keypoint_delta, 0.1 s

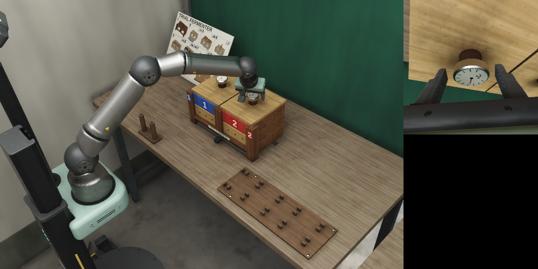R 118 1020 1366, 15 89 43, -95 0 32, 70. Base. Camera 1234, -6 66 75, 100 9 0

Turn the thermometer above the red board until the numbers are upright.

R501475508501507478494507488 B500500500
